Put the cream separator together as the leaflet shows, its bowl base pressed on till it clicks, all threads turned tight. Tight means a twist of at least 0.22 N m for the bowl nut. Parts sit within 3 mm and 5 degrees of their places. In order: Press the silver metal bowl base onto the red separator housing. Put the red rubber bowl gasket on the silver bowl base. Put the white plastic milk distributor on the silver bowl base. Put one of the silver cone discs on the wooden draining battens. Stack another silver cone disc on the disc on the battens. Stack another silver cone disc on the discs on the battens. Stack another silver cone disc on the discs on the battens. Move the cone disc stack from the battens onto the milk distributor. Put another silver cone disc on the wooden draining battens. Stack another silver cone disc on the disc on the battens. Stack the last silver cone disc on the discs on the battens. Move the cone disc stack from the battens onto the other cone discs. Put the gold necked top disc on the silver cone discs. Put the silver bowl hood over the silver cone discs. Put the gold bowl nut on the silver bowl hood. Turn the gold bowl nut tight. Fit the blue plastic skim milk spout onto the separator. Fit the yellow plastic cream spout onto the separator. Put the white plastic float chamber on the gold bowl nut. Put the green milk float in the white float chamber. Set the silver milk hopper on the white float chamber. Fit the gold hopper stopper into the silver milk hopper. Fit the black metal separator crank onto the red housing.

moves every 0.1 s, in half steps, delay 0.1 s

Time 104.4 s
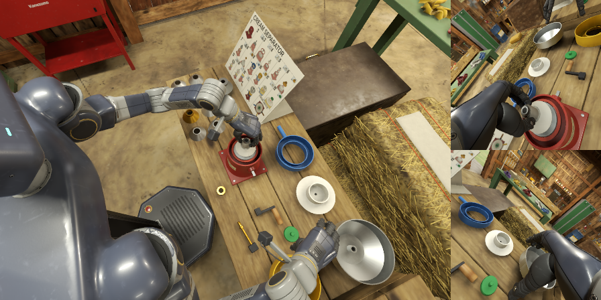C567 R562663251520597516577474558096t515488623i521606624m504606625r487607622l472604602e484672195 L520665328502600499403502522022t515473624i523435625m506436625r490458556l478459551e439658369

L497522500
L497512500
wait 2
Lt499495499i500503499m500503499
Lt500501500i500501500m500501500
Lt500502500i500498500m500499500
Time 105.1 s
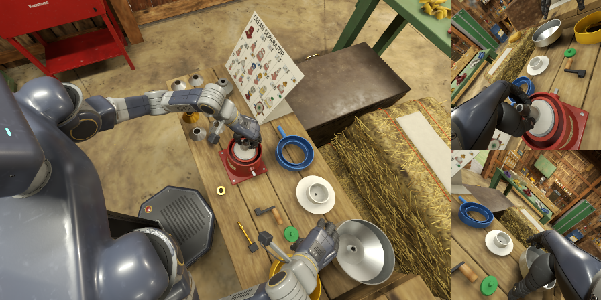C567 R562663251520597516577474558096t515488623i521606624m504606625r487607622l472604602e484672195 L520669328502600499403502522022t515473624i524435625m506436626r490458556l478459551e436660368

Lt500503500i500497500m500497500
Lt500503500i500496500m500496500
Lt500506500i500493500m500492500r500501502l500501501
Lt500504500r501503503l501503503
Lr500502506l501502505
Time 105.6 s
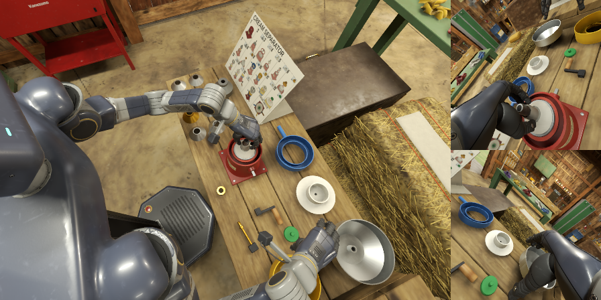C567 R562663251520597516577474558096t515488623i521606624m504606625r487607622l472604602e484672195 L520669328502600499403502522034t515479624i524429625m506429626r490458557l478459552e436660368

Li500499500r500501504
Lr500500503l500500502
L497490500r500500502l500499503
L497476500r500500502
L496454505t500491500i500509500m500509500r500500504l500500503
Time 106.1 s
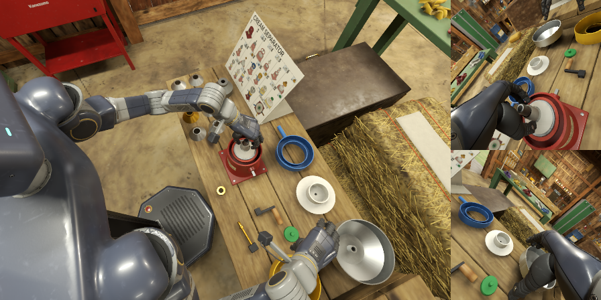C567 R562663251520597516577474558096t515488623i521606624m504606625r487607622l472604602e484672195 L520668328502600499403502522038t515480624i524427625m506427626r490460563l478461557e437660368

L492430509498500499500t501497500i500501500m500502500
L480438530498502493500t501492499i500503500m500504499r500499501l501500500
L460476563498504487500t500495500i500506500m500506500r500500501l501500501e444516526
L450518581496504483500t500496500i500506500m500505500e403550515
L450550578494504482500t500497500i500506500m500505500
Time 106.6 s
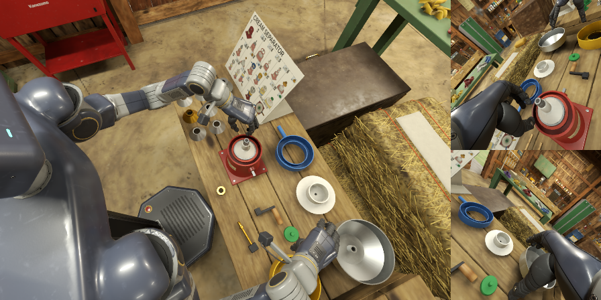C567 R562663251520597516577474558096t515488623i521606624m504606625r487607622l472604602e484672195 L514657338509600497403509524022t515471624i524434626m506435626r490460566l479461559e435657373

L456570567496504483500t500499500i500502500
L461578561497504485500t500494499i499504499m500504499r500499499l500500499
L464580558498504487500t500498500i500502500m500501500
L464580558498504487500t500497499i500503499m500502499
L464582561498504487500t500493498i500504499m500504499r500500498l500500498
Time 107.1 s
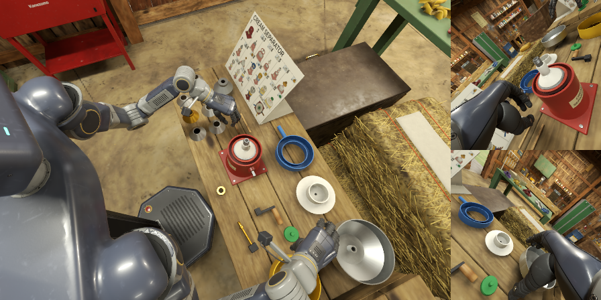C567 R562663251520597516577474558096t515488623i521606624m504606625r487607622l472604602e484672195 L504677356523597492407525527013t515467624i523439625m506439625r490459566l479461559e407676362

L464582561498502487500t500501500i500499500m500499500r500500501l500500501
L465578557498502487500m500498501l500500501
L469572549498504487500
L476560537499502492500t500502501
L485544521
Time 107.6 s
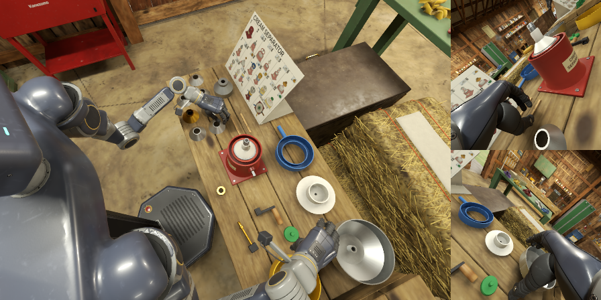C567 R562663251520597516577474558096t515488623i521606624m504606625r487607622l472604602e484672195 L495698371535593489411537528014t515468624i524439625m506438625r490459566l479461560e397684345

L494526508
L496510502500500500500
L497500500
hold
hold
hold
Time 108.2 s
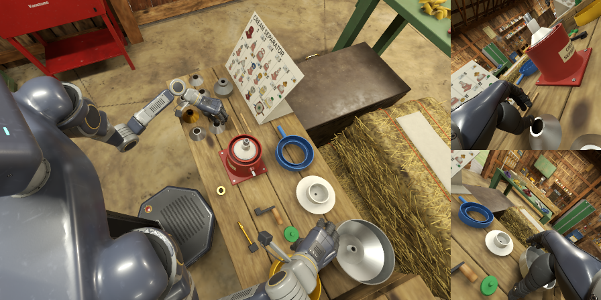C567 R562663251520597516577474558096t515488623i521606624m504606625r487607622l472604602e484672195 L494703373535593489412537528015t515468624i524439625m506438625r490459566l479461560e396685343

hold
L500500500
hold
L498498499
L498498499
hold
L498502499
L497516500e494500500
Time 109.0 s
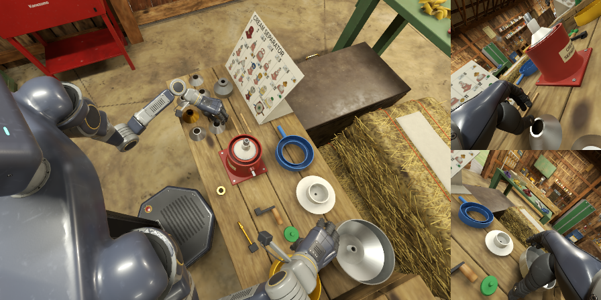C567 R562663251520597516577474558096t515488623i521606624m504606625r487607622l472604602e484672195 L495703373535593489412537528015t515468624i524439625m506438625r490459566l479461560e396685343

L496530499
L496534499
L496530499500502500500
L497518500
hold
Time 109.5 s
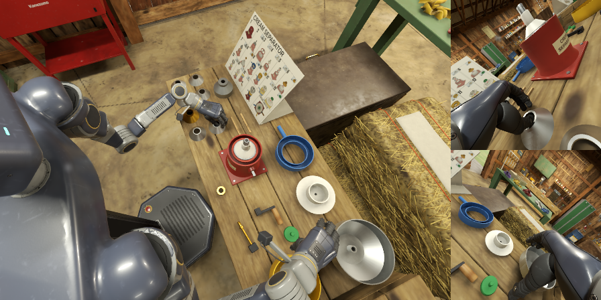C567 R562663251520597516577474558096t515488623i521606624m504606625r487607622l472604602e484672195 L494710373535593488412537529013t515467624i524439625m506438625r490459566l479461560e396685341

hold
Lt500497500i500504500m500504500
Lt500496500m500505500
Li500505500m500505500
Lt500497500i500505500m500505500
Lt500497500i500505500m500505500
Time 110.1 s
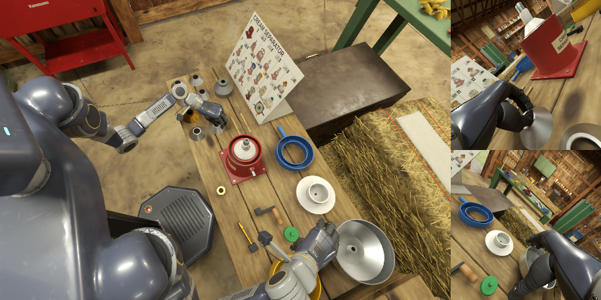C567 R562663251520597516577474558096t515488623i521606624m504606625r487607622l472604602e484672195 L494711373535593488412537529005t515463624i524443625m506443626r490459566l479461560e396685341

Lt500497500i500505500m500500499
Lt500498499i500501499m500502498r500500499
Lt500493498i499502499m500504498r500500497l500500498
Lt500493497i499502498l501500497
Li499503499r500500497
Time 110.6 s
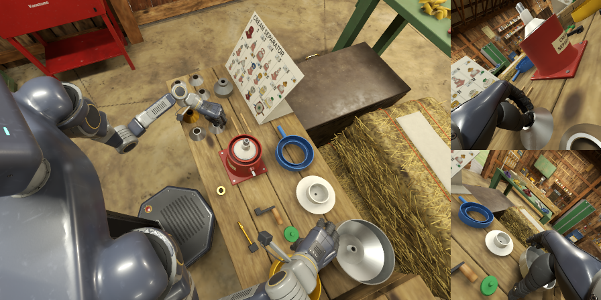C567 R562663251520597516577474558096t515488623i521606624m504606625r487607622l472604602e484672195 L494711373535593488412537529002t515462624i524445625m506445625r490459565l479461559e396685341

Lt501493498r500500497l501500497
Lr500500497
Lr500500497l500500498
L497498500r500500497l500500498
L500484500
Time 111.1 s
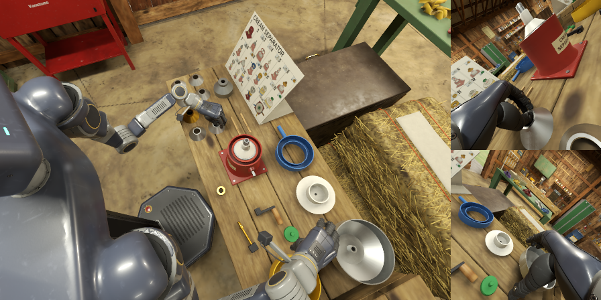C567 R562663251520597516577474558096t515488623i521606624m504606625r487607622l472604602e484672195 L494711373535593488412537529001t515461624i524446625m507445625r490460561l479461555e396685341

L507470501
L527466502i499504499r499499499l500499499
L551470504
L577476508
L592482510r500499499l500499499
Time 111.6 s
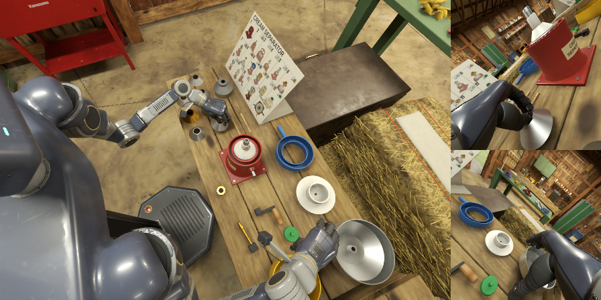C567 R561663251521597516577474558096t515488623i521606624m504606625r487607622l472604602e484672195 L500704373535593488412537529000t516461624i523446626m507446625r490459558l479460553e398683348

L587486509
L574492505
L549504505
L524516502
hold
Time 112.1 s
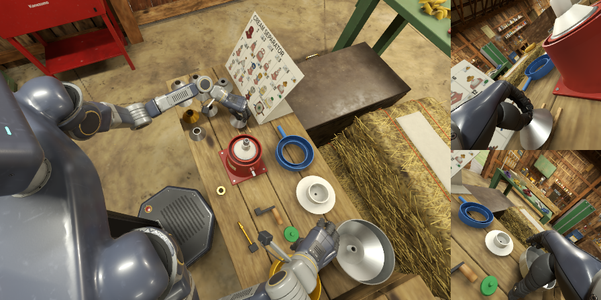C567 R562663251520597515577474558096t515488623i521606624m504606625r487607622l472604602e484672195 L522702375535593488412537529000t516461624i523446626m507446625r490458557l478459552e412675362

L500504500
L497500500
hold
hold
L496506499
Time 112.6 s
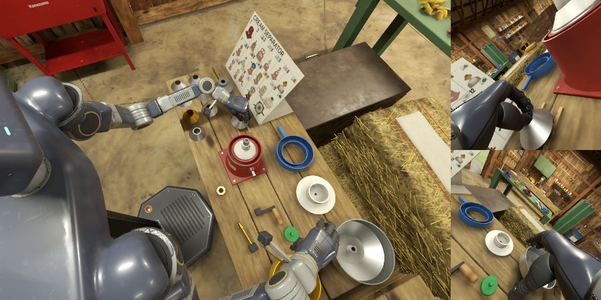C567 R562663251520597516577474558096t515488623i521606624m504606625r487607622l472604602e484672195 L523704375535593488412537529000t516461624i523446626m507446625r490458557l478459552e412675362

L496514499
L497518500
L497516500
L497510500
hold
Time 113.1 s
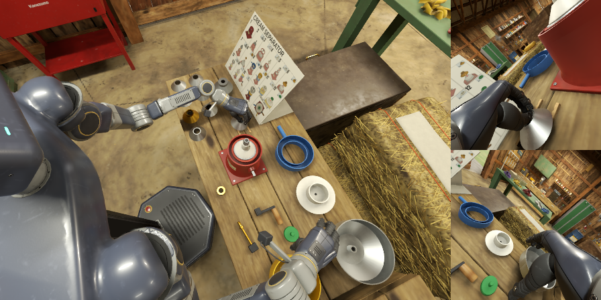C567 R562663251520597516577474558096t515488623i521606624m504606625r487607622l472604602e484672195 L522708375535593488412537529000t516461624i523446626m507446625r490458557l478459552e412676361

hold
Lt500497499i500502499m500501500
Lt500499500i500501500m500501500
Lt500502500i500498500m500498500
Lt500503500i500497500m500497500
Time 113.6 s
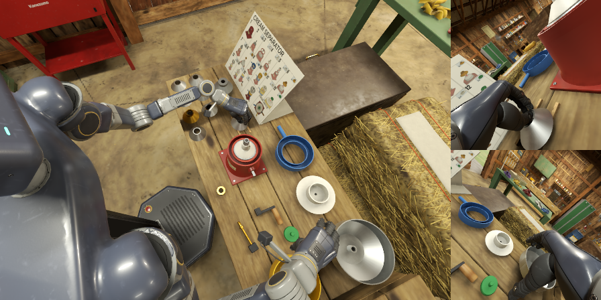C567 R562663251520597516577474558096t515488623i521606624m504606625r487607622l472604602e484672195 L522708376535593488412537529002t515462624i524446626m507446626r490458557l478459552e412676361

Lt500503500i500496500m500496500
Lt500505500i500494500m500494500r500500502l500500502
Lt500503500r500502503l501502503
Lr500501506l501502503
Ll500501502
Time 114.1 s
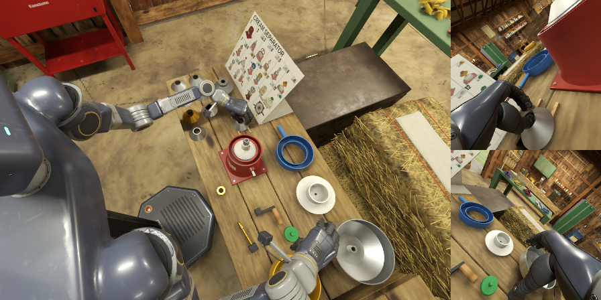C567 R562663251520597516577474558096t515488623i521606624m504606625r487607622l472604602e484672195 L522708375535593488412537529013t515467624i524439626m507439625r490460560l479460554e412676361

Lr500500504l500500502
L493492502l500500502e492498506
L483480504r500500502
L473464504r500500502l500500502
L466454500
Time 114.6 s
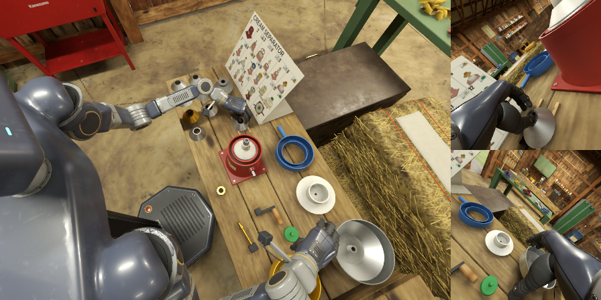C567 R562663251520597516577474558096t515488623i521606624m504606625r487607622l472604602e484672195 L520705376535593489412537529014t515467624i524438626m507438625r490460565l478461557e411676361

L450462491500506500500
L425486481500518500500l501500501
L408502472500528500500
L402508470498530499500
L400510470497528500500e457516464
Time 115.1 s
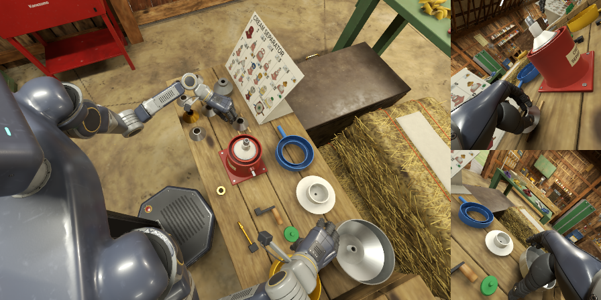C567 R562663251520597516577474558096t515488623i521606624m504606625r487607622l472604602e484672195 L502700372534593484417537541014t515467624i524438626m507438625r490460566l479461559e402680356

L398510469499528502500e461514462
L401508468499528502500e471514460
L410508470499526502500e478512461
L426508476499520502500e485508469
L449506483499514502500
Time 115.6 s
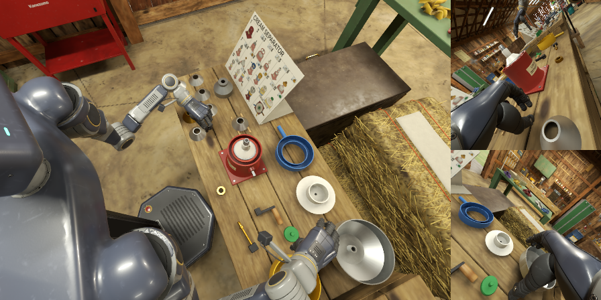C567 R562663251520597516577474558096t515488623i521606624m504606625r487607622l472604602e484672195 L476702363530593476429538559014t515467624i524438626m507438625r490460566l479461559e392684344

L471502491499510502500
L487500497
hold
hold
L498500499
hold
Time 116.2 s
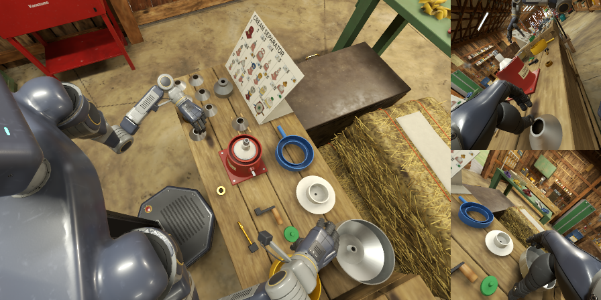C567 R562663251520597516577474558096t515488623i521606624m504606625r487607622l472604602e484672195 L470703362527593474432538563014t515467624i524438626m507438625r490460566l479461559e391685341

hold
L498500499
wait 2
L497516500
L494532500
L494534500
L497530500
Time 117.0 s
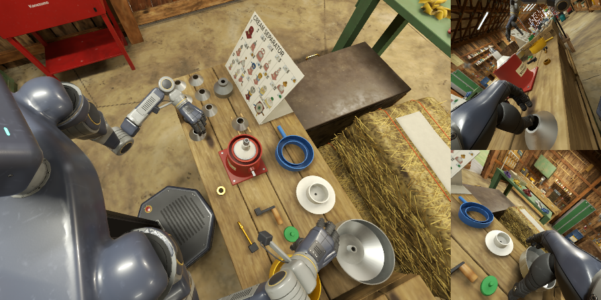C567 R562663251520597516577474558096t515488623i521606624m504606625r487607622l472604602e484672195 L470708362527593474432538563014t515467624i524438626m507438625r490460566l479461559e391686339

L497518500
hold
hold
Lt500496500i500505500m500505500
Li500506500
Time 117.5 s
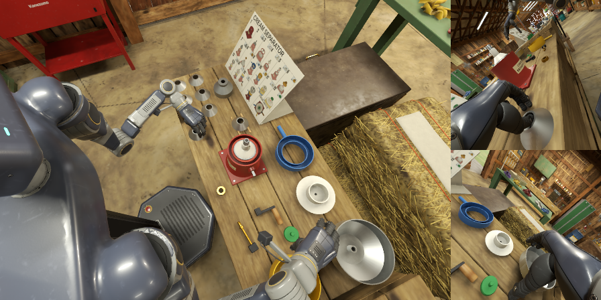C567 R562663251520597515577474558096t515488623i521606624m504606625r487607622l472604602e484672195 L470711362527593474432538563013t515467624i524439626m507438625r490460566l479461559e392686338

Lt500495500i500506500m500505500
Lt500496500i500506500m500506500
Lt500496500i500506500m500505500
Lt500499499i500502499m500501499
Lt500495498i499503498m499502498r500500499
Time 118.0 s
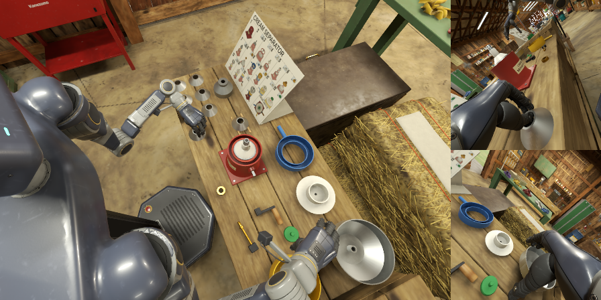C567 R562663251520597516577474558096t515488623i521606624m504606625r487607622l472604602e484672195 L470711362528593474432538563002t515463625i524446627m507445626r490460566l479461559e392686338

Lt501492497i499504497m499503498r500500497l500500497
Lt501491497i499502498
Lm500502499r500500497
Lt501493498r500500497l501500498
Lr500500497l501499498
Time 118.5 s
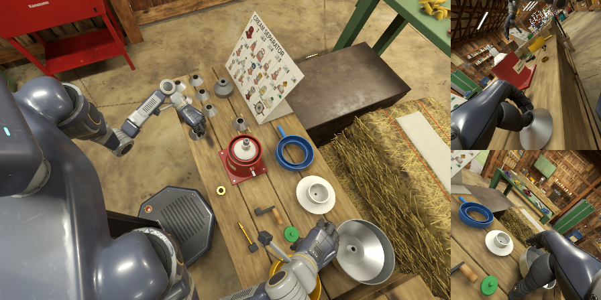C567 R562663251520597516577474558096t515488623i521606624m504606625r487607622l472604602e484672195 L470711362527593474432538563000t515461624i524446626m506446625r490460563l479461556e392686338

hold
L500498500r500500497l500500498
L503484500
L507468501502498501500r500499498l500499498
L528464508503496500500
L552468513501494498500
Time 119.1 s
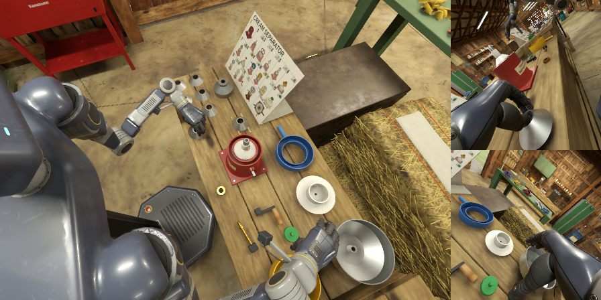C567 R562663251520597515577474558096t515488623i521606624m504606625r487607622l472604602e484672195 L471707362527593475432537563000t515461624i524446625m506446625r490460559l479460553e392686340

L577474518498492499500r499499499
L593478521498492499500
L600480525500490500500e540468573
L603482524501488498500e548466567
L603486524501488498500
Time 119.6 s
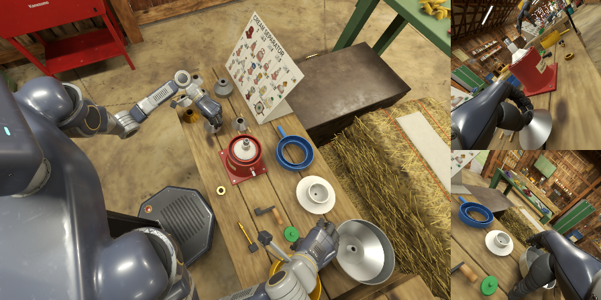C567 R562663251520597515577474558096t515488623i521606624m504606625r487607622l472604602e484672195 L492701367528593477427537558000t515461624i524446625m506446625r490459558l479459552e399679357

L601490523500490497500
L593494521500490497500
L578502519501490498500
L549514513
L523520507
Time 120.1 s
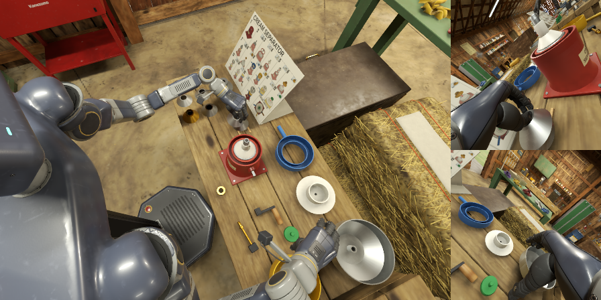C567 R562663251520597515577474558096t515488623i521606624m504606625r487607622l472604602e484672195 L519699373530593479423537551000t515461624i524446625m506446625r490459558l479459552e416670369

L506514502
L499504502
hold
L497500500500498500500
hold
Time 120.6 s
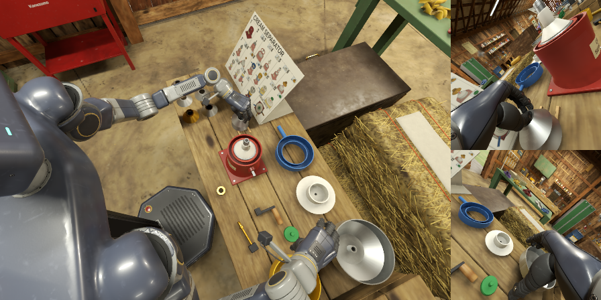C567 R562663251520597516577474558096t515488623i521606624m504606625r487607622l472604602e484672195 L522702374531593480422537551000t515461624i524446625m506446625r490459558l479459552e419669369

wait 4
L497496500
hold
hold
Lt502495499m500503499r500499499
hold
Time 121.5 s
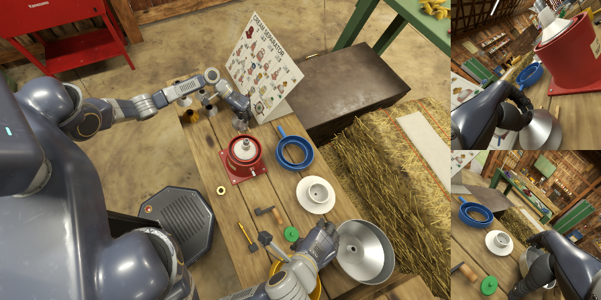C567 R562663251520597516577474558096t515488623i521606624m504606625r487607622l472604602e484672195 L522701374531593480422537550000t515461624i524446625m506446625r490459558l479459552e418669368

L498504499
L497512497
L497516497t501494498i499504499m500503499
L496516499
L496514499
